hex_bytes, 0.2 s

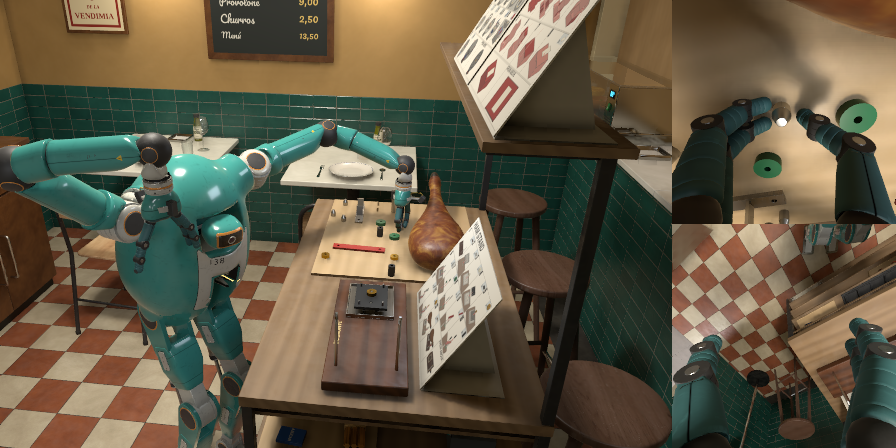R -365 573 1068, 0 100 0, 57 0 82, 126, tips 0 -75 146, 12 74 147, -12 74 147. L 251 860 1837, 0 100 -1, -37 0 -93, 25, tips 0 22 146, 12 -21 146, -12 -20 147. Base. Camera 1767, 1 42 91, 100 -1 0

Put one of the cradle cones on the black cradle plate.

800800800800800800000800800800800800800800800800800800800800800800DDD8007E780180081380080081A7FF800800800
